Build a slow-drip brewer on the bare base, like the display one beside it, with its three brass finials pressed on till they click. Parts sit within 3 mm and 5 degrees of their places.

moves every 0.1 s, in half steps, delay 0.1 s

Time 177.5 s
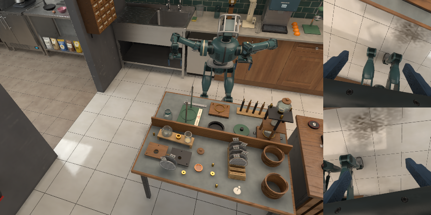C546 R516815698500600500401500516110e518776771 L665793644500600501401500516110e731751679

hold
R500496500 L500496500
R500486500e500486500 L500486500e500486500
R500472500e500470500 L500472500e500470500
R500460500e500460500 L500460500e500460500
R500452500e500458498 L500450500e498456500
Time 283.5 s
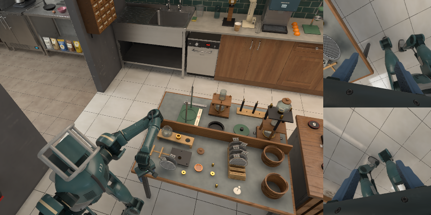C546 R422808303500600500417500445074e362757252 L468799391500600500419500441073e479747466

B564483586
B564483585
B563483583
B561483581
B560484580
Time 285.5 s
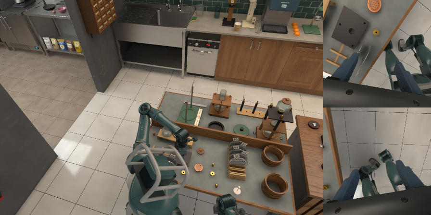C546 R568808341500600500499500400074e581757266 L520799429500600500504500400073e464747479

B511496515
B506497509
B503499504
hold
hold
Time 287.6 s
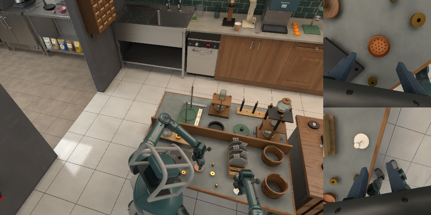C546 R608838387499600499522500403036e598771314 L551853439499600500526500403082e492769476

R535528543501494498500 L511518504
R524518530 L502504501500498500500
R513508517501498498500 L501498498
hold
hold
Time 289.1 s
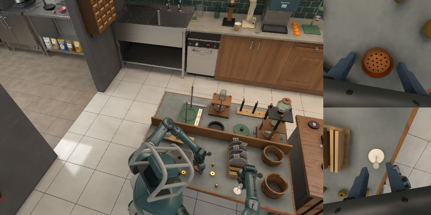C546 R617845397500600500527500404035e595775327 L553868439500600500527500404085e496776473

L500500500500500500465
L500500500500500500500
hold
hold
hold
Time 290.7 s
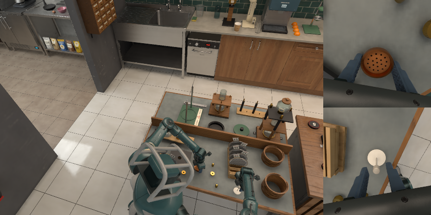C546 R615853398500600500527500404035e594779328 L553868439500600500527500404059e496777473

R500500500500500500464
hold
hold
hold
hold
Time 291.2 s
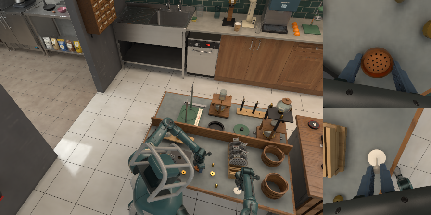C546 R615853398500600500527500404012e594779328 L553868439500600500527500404059e496777473

hold
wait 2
R499472502 L500470500
R497442498 L498440499
R488420484 L489414496
R477414468e516452456 L477402492
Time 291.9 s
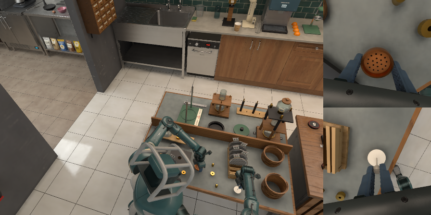C546 R614845397500600500527500404012e596774324 L553860439500600500527500404059e493771475

R464418454e514450434 L465400489
R453428441e513460429 L455404486
R449432436 L451406486
R449432436 L449406485
R451432437 L451406486e452456507
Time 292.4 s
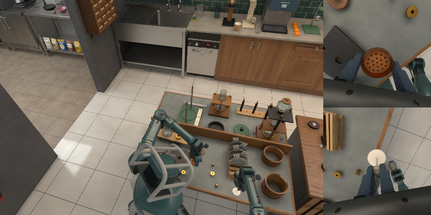C546 R603824383501600500527500404012e598763306 L542834436501600500526500404059e481759479

R451432437 L451406486e454456504
R449434436 L451406486e452462503
R449432436 L451406486e453466501
R449432436 L454414488e460470498
R451432437501500503500 L460424489e464474498
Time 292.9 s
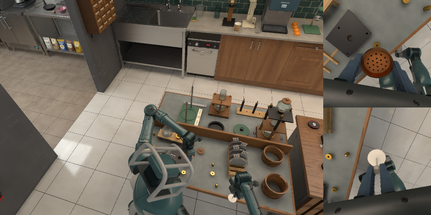C546 R591807368501600500527500404012e597757292 L530811433501600500526500404059e470750480

R451432437 L471444490e476480498
R450432439 L481462494
R454438444 L490480497
R461448450
R471460463
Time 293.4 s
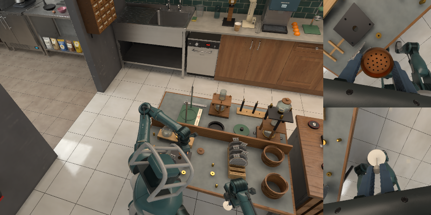C546 R578789351500600501527501404012e592750278 L522797431500600500526500404059e464745479

R480472475
R491486488
R497496498
hold
R500500500
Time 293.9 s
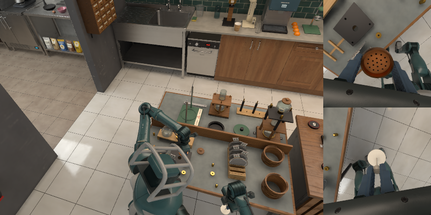C546 R573783345500600500527500404012e589748274 L522797431500600500526500404059e464745479

hold
B499502504
B497505510
B495508518
B493511525
B491514533
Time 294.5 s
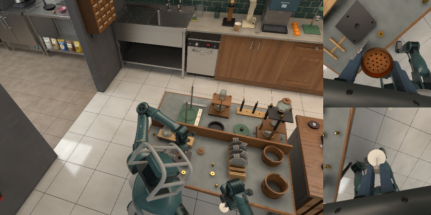C546 R572783349500600500530500405012e589748278 L518797433500600500529500404059e459745480

B488517539
B486520546
B485522552
B483524557
B481526562
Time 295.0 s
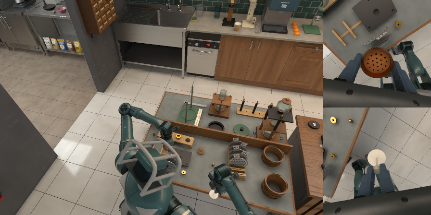C546 R560783367500600500544500410012e589748301 L494797442500600500544500410059e428745479

B480528567
B479530572
B477532575
B476533578
B476534581
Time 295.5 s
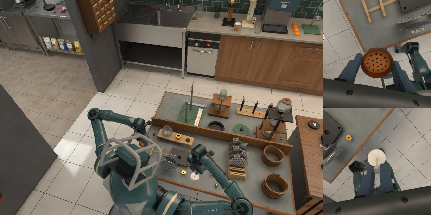C546 R534783394500600500566500425012e579748337 L451797449500600500566500424059e378745468

B475534582
B475535583
L499498498 B474535583
B474534583
B475534582
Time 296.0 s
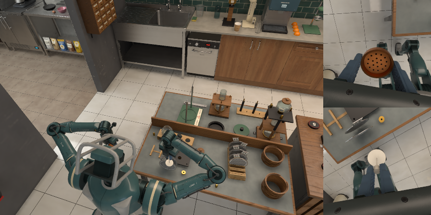C546 R496783416500600500586500449012e556748375 L399797443500600500586500448059e324745438

B476533580
B477533578
B477532575
B478530572
B480528567
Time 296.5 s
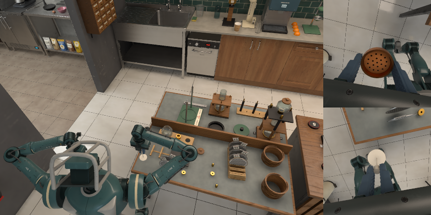C546 R454783424500600500597500477012e524748403 L354797421500600500597500476059e283745394

B482526563
B483524557
B485522552
B487520545
B489517539
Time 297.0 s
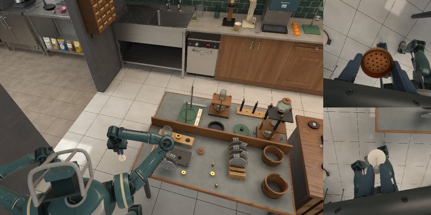C546 R421783422500600500600500500012e494748418 L325797396500600500600500499059e262746353

B491514532
B493511525
B495508518
B497504511
hold
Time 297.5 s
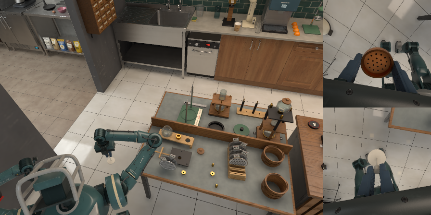C546 R406783418500600500599500511012e478748422 L312797381500600500599500511059e255745332

hold
hold
hold
hold
hold
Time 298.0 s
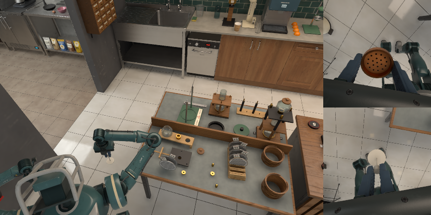C546 R405783418500600500599500512012e478748423 L312797381500600500599500511059e255745331

hold
B501500499
B504500498
B507501497
B511502495
B514503493
B518503492
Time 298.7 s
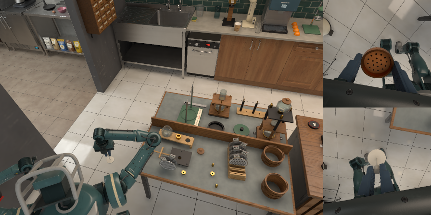C546 R404783420500600500599500511012e477748424 L311797384500600500599500510059e254745335

B521503491
B524503489
B528504487
B531504485
B534505484
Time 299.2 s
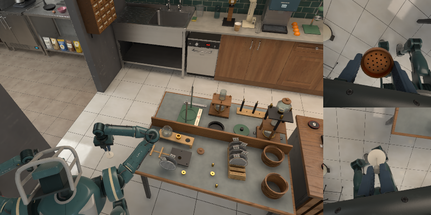C546 R402783430500600500600500507012e475748431 L307797397500600500600500507059e248745350

B537505483
B540506482
B543506480
B545506479
B548506477
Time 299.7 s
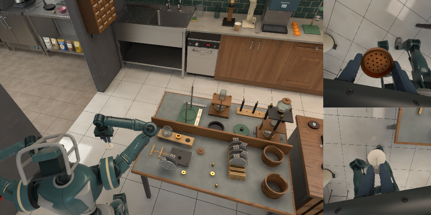C546 R399783447500600500600500500012e471748444 L302797421500600500600500500059e240745378

B551507476
B554507475
B556507474
B558508473
B560508472
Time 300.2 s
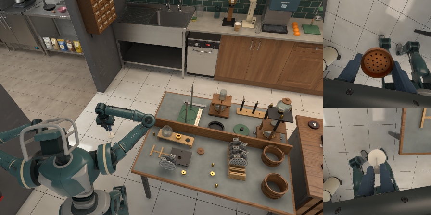C546 R396783471500600500600500491012e468748460 L298797454500600500600500491059e232745417

B562508471
B564508470
B566509469
B568509469
B570509468
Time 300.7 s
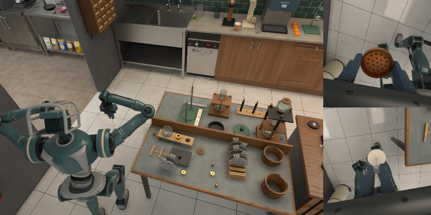C546 R396783503500600500598500479012e466748486 L296797498500600500598500478059e226745474

B571509467
B572509466
B572509466
B573509466
B574509466
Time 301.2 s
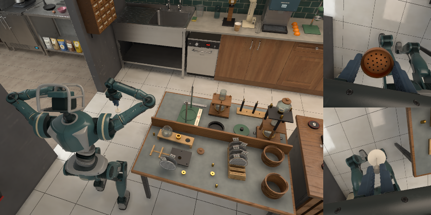C546 R400783532500600500595500468012e467748505 L300797538500600500594500467059e227745518

B575509465
B576509465
B576509465
B576509465
B575510465
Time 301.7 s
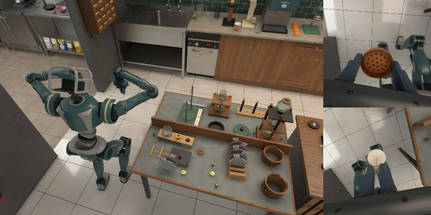C546 R408783565500600500590500456012e472748530 L310797585500600500589500455059e236745574

B575510465
B575509465
B575509465
B574509466
B573509466
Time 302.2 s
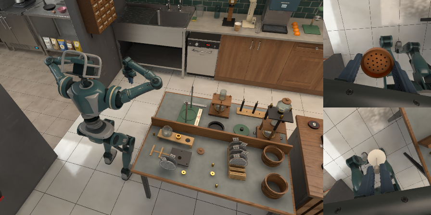C546 R421783597500600500583500444012e479748553 L327797630500600500583500444059e251745629

B572509466
B571509467
B569509468
B568509469
B566508469
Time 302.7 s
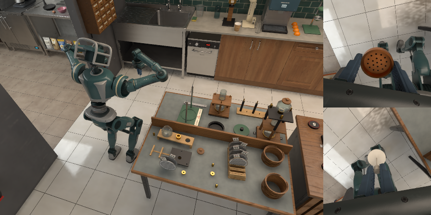C546 R437783626500600500575500434012e489748575 L347797670500600500575500434059e272745679

B564508470
B563508471
B561508472
B559508472
B556507473
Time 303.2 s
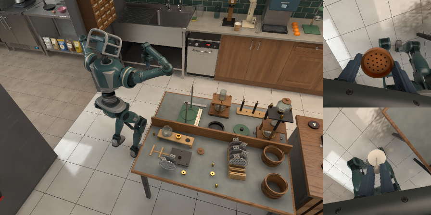C546 R454783650500600500567500426012e500748593 L370797704500600500567500426059e297745721

B554507475
B551507476
B549507477
B546506479
B543506480
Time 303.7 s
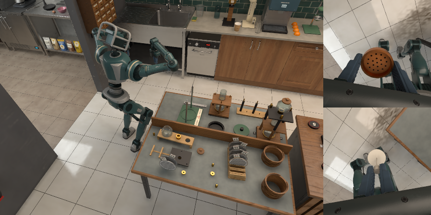C546 R471783668500600500560500420012e511748607 L392797730500600500559500419059e321745754

B540506481
B538505482
B535505484
B531505486
B528504487
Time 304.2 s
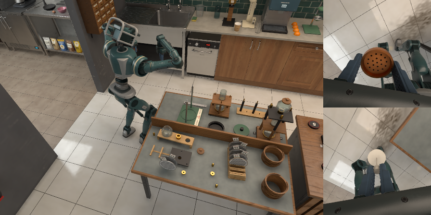C546 R484783680500600500554500416012e520748617 L410797748500600500553500415059e341745777

B525503488
B521503490
B518503492
B515502493
B511502495
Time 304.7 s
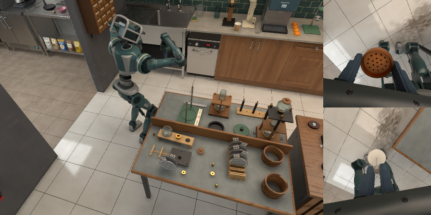C546 R492783687500600500550500414012e526748622 L421797758500600500550500413059e353745790

B508501496
B505501498
hold
hold
hold
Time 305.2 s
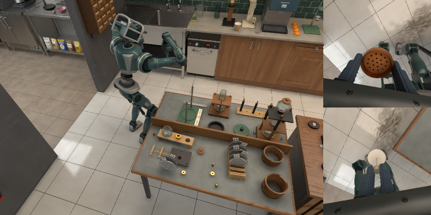C546 R495783689500600500549500413012e527748624 L425797761500600500549500413059e357745794

hold
hold
hold
B503501496
B507503491
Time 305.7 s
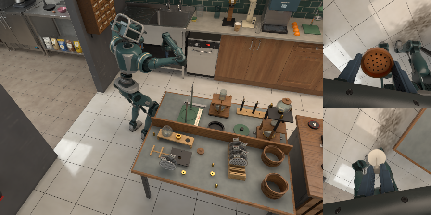C546 R495783689500600500549500413012e527748624 L425797760500600500549500413059e357745794

B511505486
B515506481
B518507475
B522509470
B526510466
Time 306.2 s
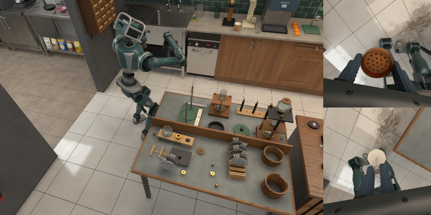C546 R499783690500600500543500410012e527748623 L434797766500600500542500409059e367745802

B530512461
B533513456
B537514452
B540515448
B543516443
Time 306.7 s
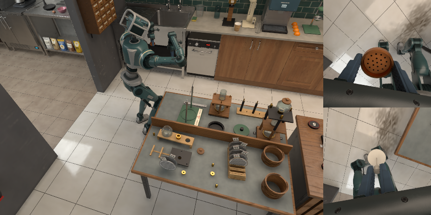C546 R510783691500600500528500404012e526748621 L458797777500600500527500404059e396745823

B546516439
B549517436
B552519433
B554520430
B556520427
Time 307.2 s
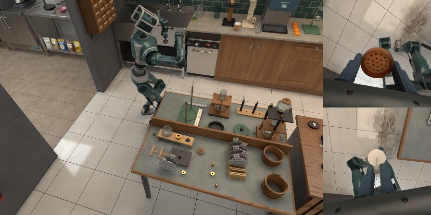C546 R527783690500600500501500400012e524748617 L500797786500600500501500400059e457745848

B558520424
B560520421
B562521419
B563522418
B564522417
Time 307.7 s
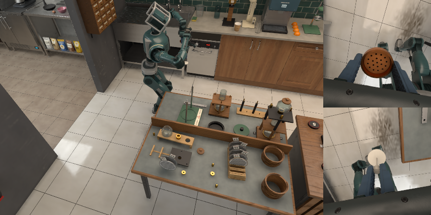C546 R543783683500600500474500403012e521748614 L543797783500600500474500403059e510745854

B565522415
B566522414
B566522414
B566522414
B566523414
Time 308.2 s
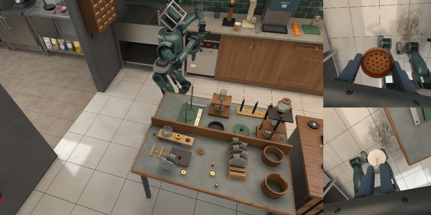C546 R560783670500600500445500417012e517748612 L591797765500600500444500417059e583745843

B566523415
B565522416
B564521417
B563521418
B562522419
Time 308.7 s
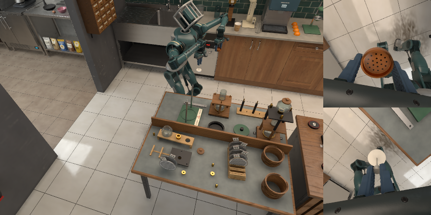C546 R571783653500600500421500438012e512748611 L631797733500600500421500439059e648745809

B560521421
B558520424
B556520427
B554519430
B552518433
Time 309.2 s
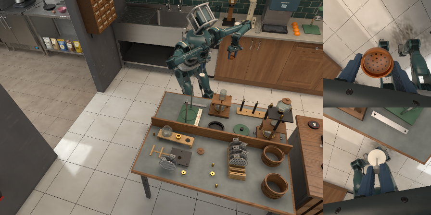C546 R576783635500600500407500464012e507748612 L657797694500600500407500464059e696745761

B549518436
B546517439
B543516443
B540515448
B536514452
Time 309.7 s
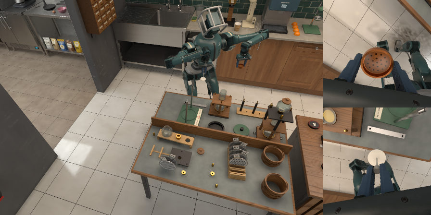C546 R576783619500600500401500486012e504748613 L668797658500600500401500487059e722745713

B533512457
B529511461
B526510466
B522509470
B518508476
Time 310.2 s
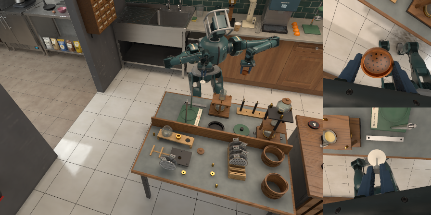C546 R574783610500600500400500501012e502748615 L671797634500600500400500502059e733745679

B514506481
B511504486
B507503491
hold
hold
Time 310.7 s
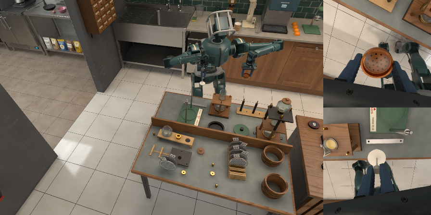C546 R573783606500600500400500507012e501748615 L671797625500600500400500508059e736745664

hold
hold
hold
hold
hold
R522500492500504500500
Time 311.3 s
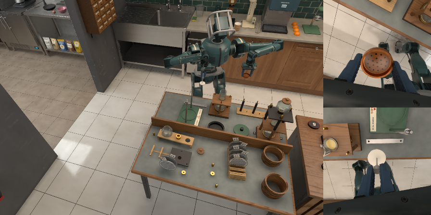C546 R573783606500600500400500507012e501748615 L671797625500600500400500508059e736745664

R548502482500506500500
R570504472500508502500
R583504468500512500500
R587504466500512500500
R587504465498512500500
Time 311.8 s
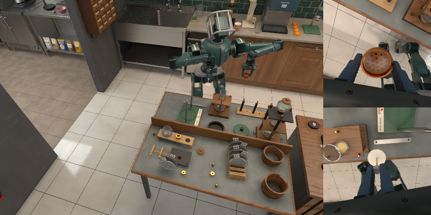C546 R589784600499600501401499515012e518744604 L671797625500600500400500508059e736745664

R589504465498512500500
R587504466498512500500e584484474
R578504471500510500500
R565502475500508500500
R548502480498508500500
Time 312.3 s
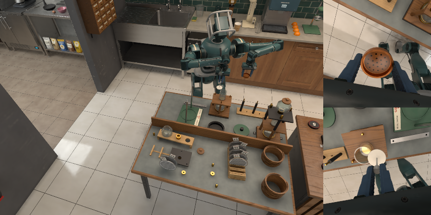C546 R612785592498600501403498525012e540742597 L671797625500600500400500508059e736745664

R531502485
R516500493
R504500499
hold
hold
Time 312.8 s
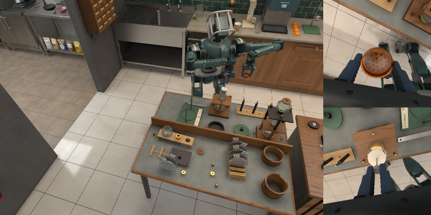C546 R618785589498600500404499527012e544741596 L671797625500600500400500508059e736745664

hold
R500514500
R500526500
R498528502502500498500
R498522502
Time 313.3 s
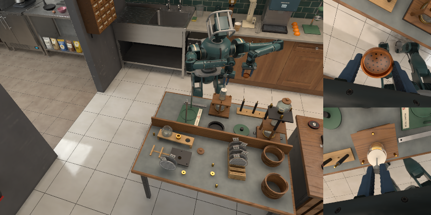C546 R618789589499600500404499527012e544743596 L671797625500600500400500508059e736745664

R500518500
R500516500
R500510500
hold
hold
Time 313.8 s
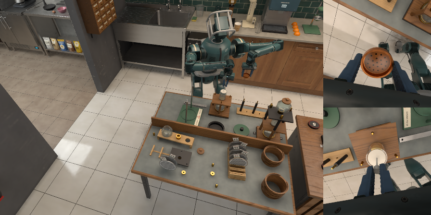C546 R618793589499600501404499527012e543746595 L671797625500600500400500508059e736745664

R500518500
R500538500
R500546500
R500544500e496514497
R500544500
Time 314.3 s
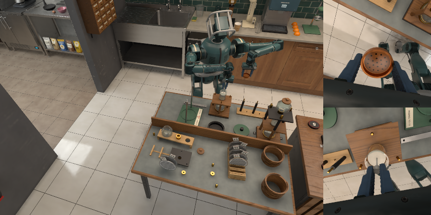C546 R618801589499600501404499527012e543749594 L671797625500600500400500508059e736745664

R500544500
R500544500
R500540500
R500526500
hold
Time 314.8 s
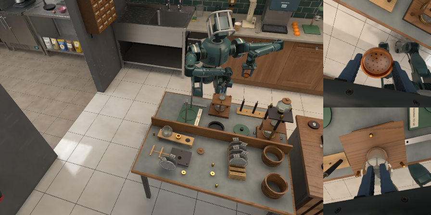C546 R618812589499600501404499527012e543754593 L671797625500600500400500508059e736745664

hold
hold
R500504500500500500510
R500504500500500500509
hold
hold
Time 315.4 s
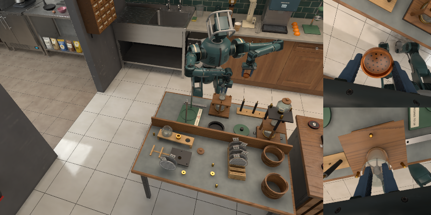C546 R618813589499600501404499528021e543755593 L671797625500600500400500508059e736746664

hold
hold
R500484500
R500458500
R489438496 L487500492500502500500
R471434491 L464502475500504500500
